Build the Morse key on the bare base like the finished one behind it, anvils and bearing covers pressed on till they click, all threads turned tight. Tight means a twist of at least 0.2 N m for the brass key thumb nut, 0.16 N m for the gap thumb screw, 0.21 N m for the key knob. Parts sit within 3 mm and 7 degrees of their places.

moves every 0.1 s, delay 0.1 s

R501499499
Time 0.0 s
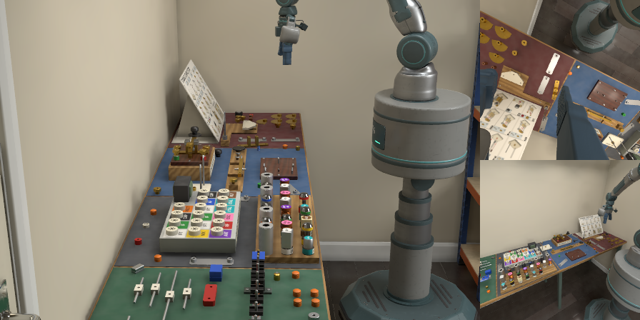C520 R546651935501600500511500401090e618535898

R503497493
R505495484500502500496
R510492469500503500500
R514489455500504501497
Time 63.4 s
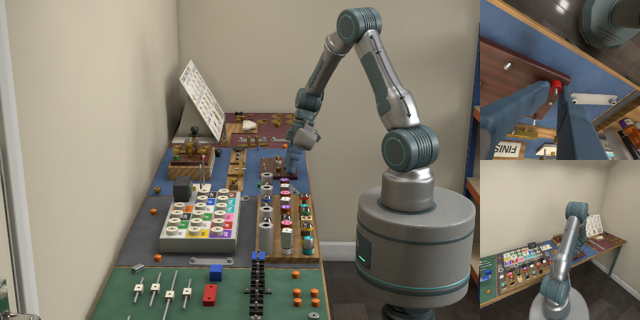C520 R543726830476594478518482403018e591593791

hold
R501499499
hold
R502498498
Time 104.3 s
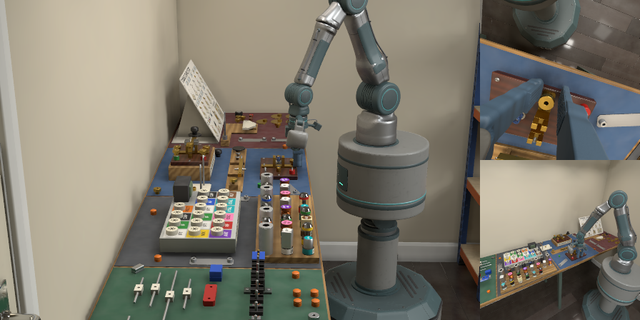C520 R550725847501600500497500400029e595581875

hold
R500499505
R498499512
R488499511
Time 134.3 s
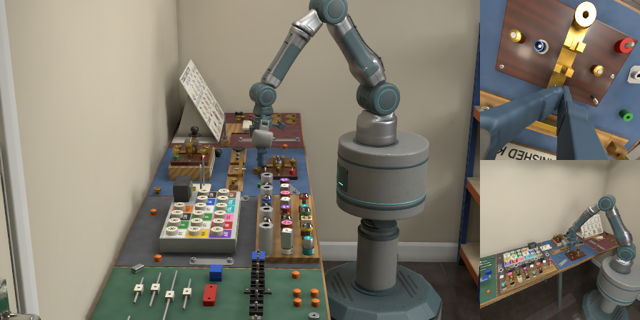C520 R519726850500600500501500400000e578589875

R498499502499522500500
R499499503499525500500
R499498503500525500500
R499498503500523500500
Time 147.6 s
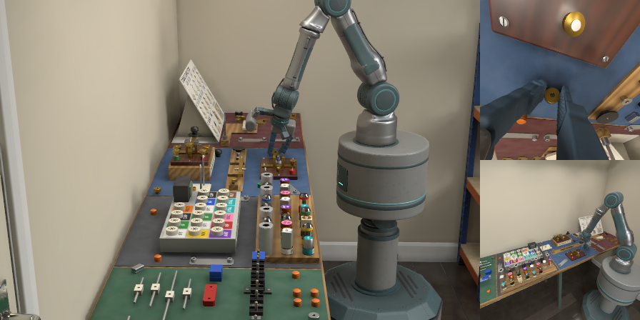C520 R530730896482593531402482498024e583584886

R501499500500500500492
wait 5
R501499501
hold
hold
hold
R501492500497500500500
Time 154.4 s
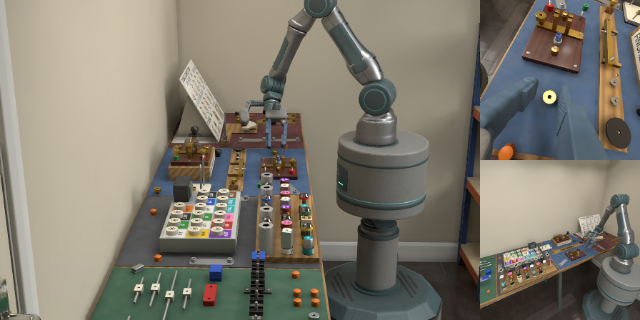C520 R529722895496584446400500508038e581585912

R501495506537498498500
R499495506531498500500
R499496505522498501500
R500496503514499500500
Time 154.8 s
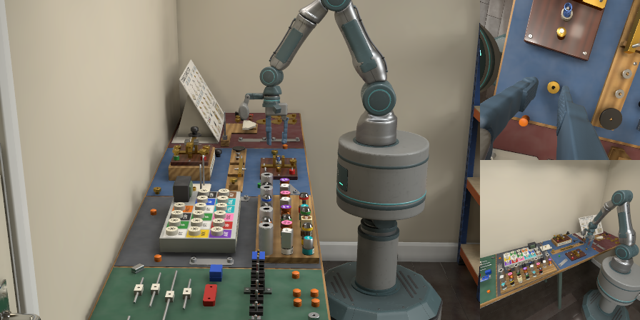C520 R529721898499600491400500505035e589581899

R501498502507500500500
R501499501503500500500
hold
hold
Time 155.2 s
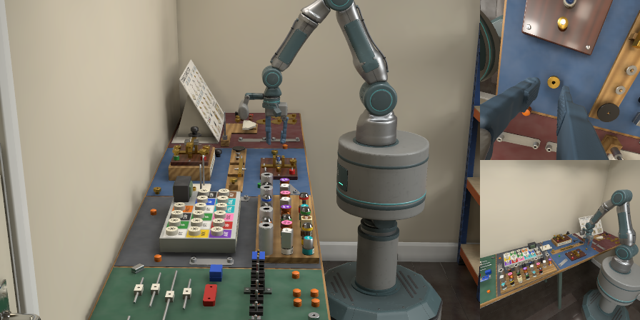C520 R529720898499600501400499504035e589580897

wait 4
R501499501
hold
hold
hold
R501506500500500500497
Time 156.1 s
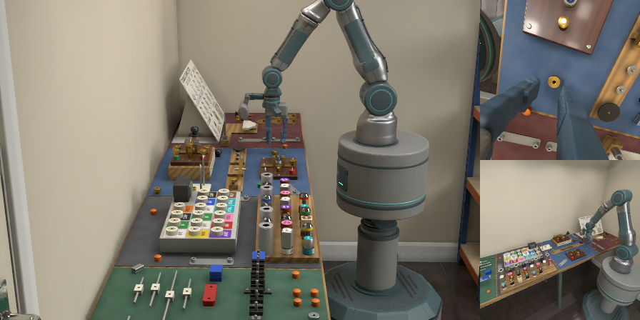C520 R529720899500600501400500504035e589580898

R501513501499500500500
R500518501
R501519501
R501517500
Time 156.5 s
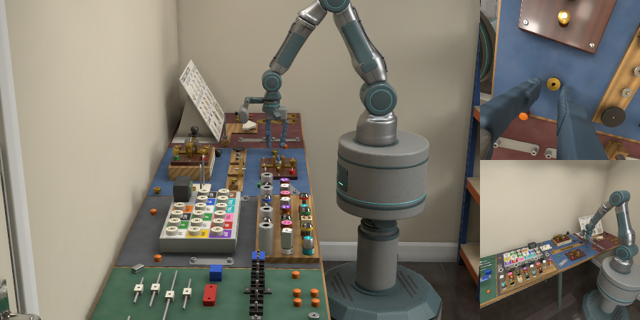C520 R529726899500600500400500504032e583583898

R501513500500500500497
R502506500
R503501500
hold
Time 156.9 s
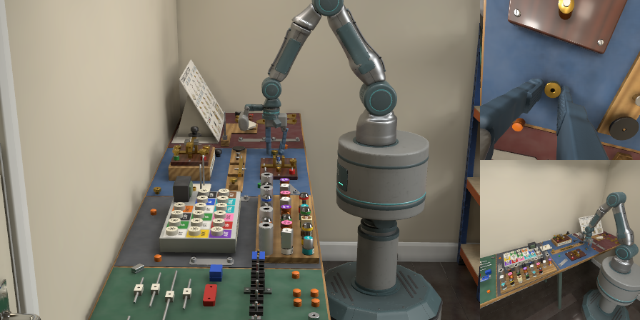C520 R530731899500600500400500504029e580585898

hold
R501499499500500500489
hold
hold
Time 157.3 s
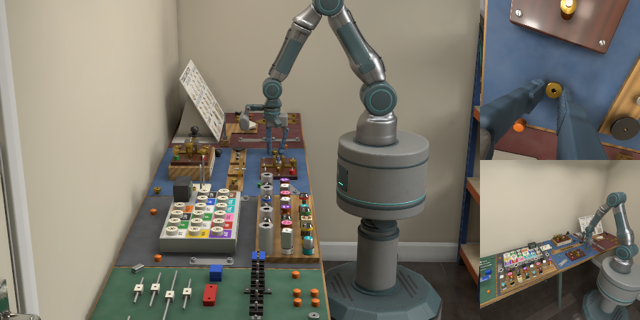C520 R530731899500600500400500504024e580585898

hold
R500499500500500500492
hold
hold
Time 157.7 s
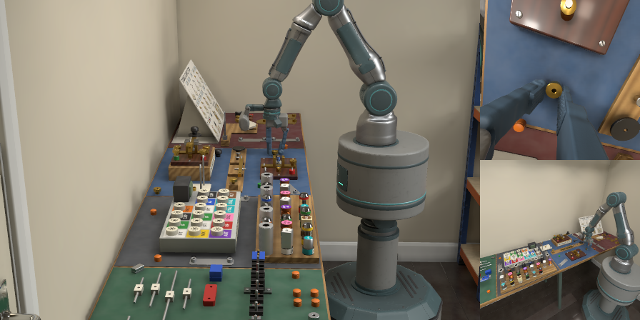C520 R530731899500600500400500504024e580585898

hold
R501490500
R501480498500498500500
R499471489500487500500
R497468478500474500500
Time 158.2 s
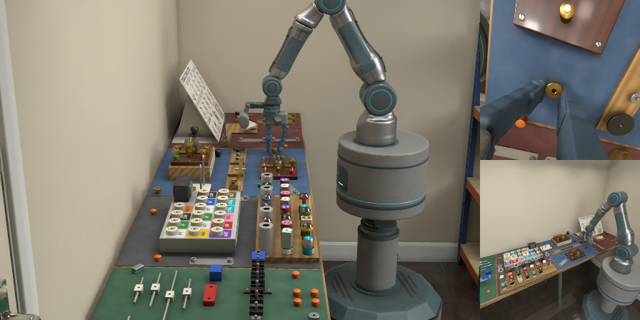C520 R530727899500600500400500503024e583583898

R495475469500463500500
R495486464500457500500
R494492462500455500500
R494492462499454500500
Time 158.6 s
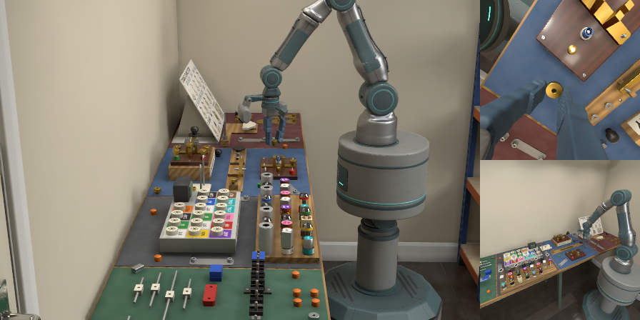C520 R527718885500600501415501448024e589581891

R494491463499454500500
R494491463499454500500
R494491462500454500500
R494491462500454500500
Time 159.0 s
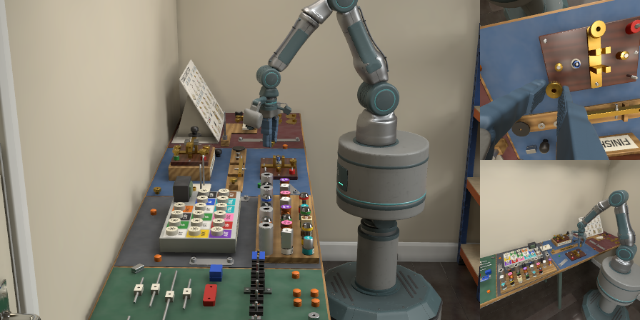C520 R524714869500600501466501406024e589581885

R494492463499454500500
R494495465499456499500
R495508471499464500500
R497522480500475500500
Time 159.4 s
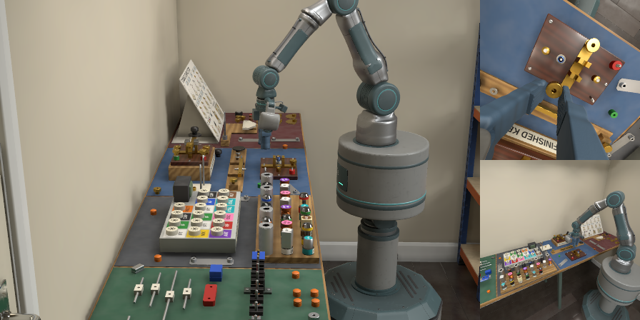C520 R521712855500600501524501403024e587583881

R499524490500487500500
R500517497
R501508501499499500500
hold
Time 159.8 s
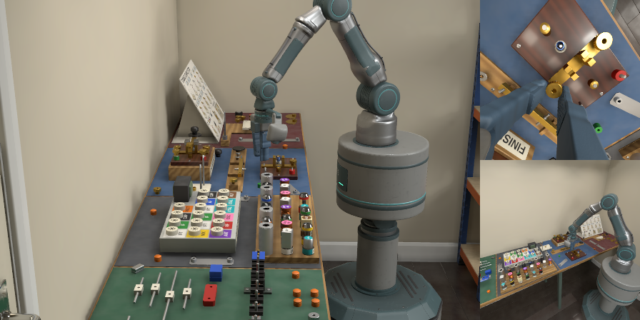C520 R520721849500600501546500411024e581587876

R501499501
hold
hold
R500501500500501501500
R500503500
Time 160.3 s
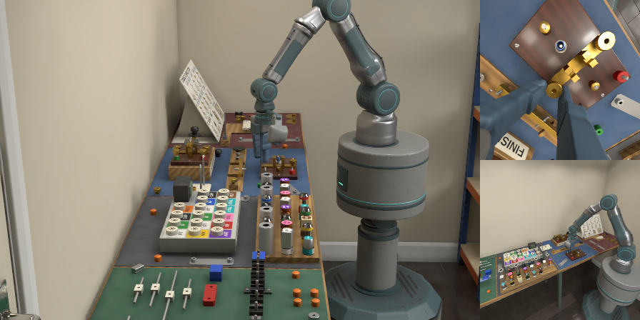C520 R520722850500600500546500411024e580587876

R500504500
R500504501
R501503501
R501501501
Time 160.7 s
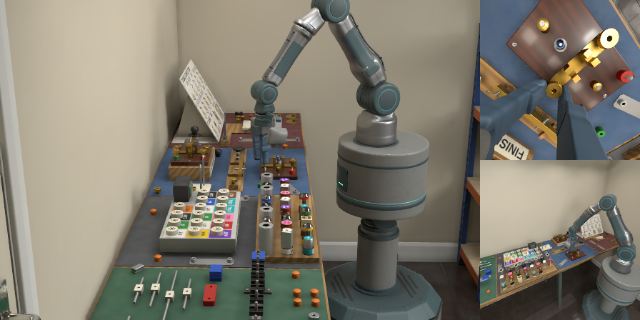C520 R520724849500600500546500411024e579588875

R501500500
R501501500
hold
hold
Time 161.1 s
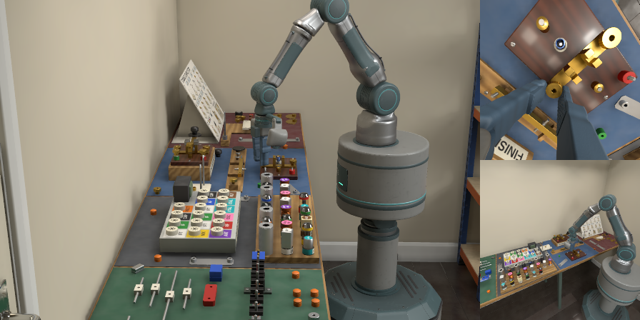C520 R520725850500600500546500411024e579588875

R499499501500512500500
R498499501500524500500
R497499502500529500500
R498499502500527501510
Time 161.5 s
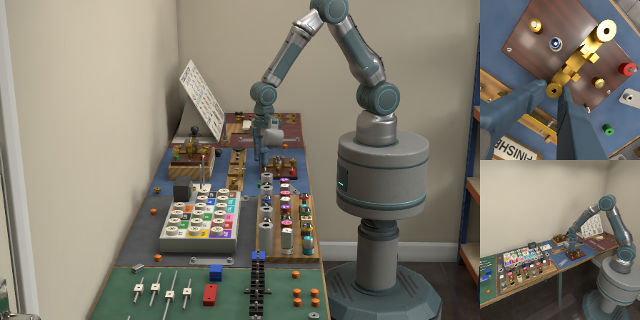C520 R520725850500600500530500405024e578589875

R499499501500517501500
hold
R502499495
R504498491
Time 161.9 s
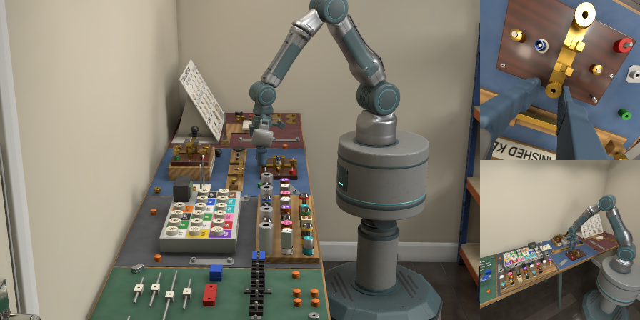C520 R519725850499600500505501400034e578589875

R512498494500500500492
R517498501
R514498509
R504498512
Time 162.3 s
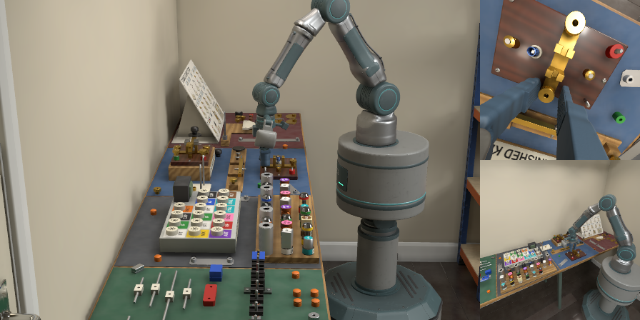C520 R522725849500600501505501400031e580588874

R489499509
R478499504
R482499496
R496499490
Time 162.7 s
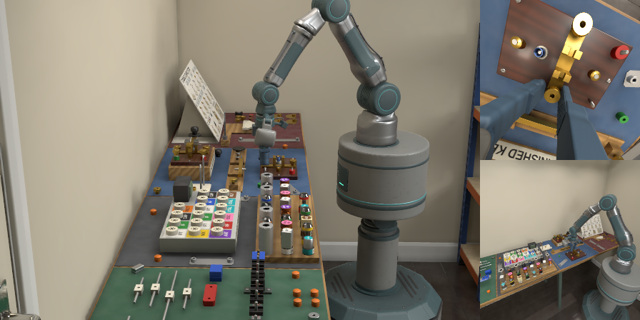C520 R518725850500600500505500400026e578589875

R514499491
R523499497
R518499506
R505499511
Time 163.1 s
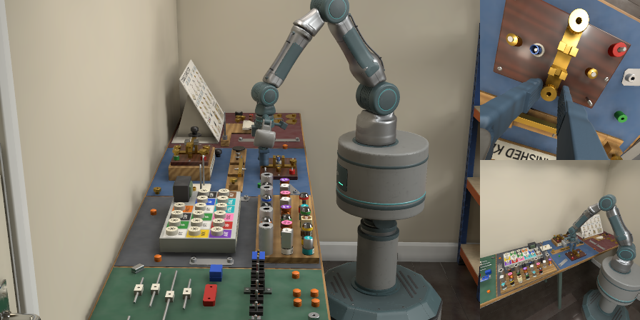C520 R522725849500600501505501400030e580588874

R488499509
R479499504
R483499496
R496499490
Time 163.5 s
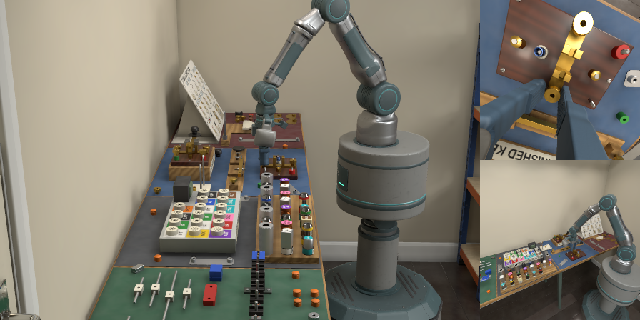C520 R520725850500600500505500400026e578589875

R513499491
R523499497
R519499506
R506498511
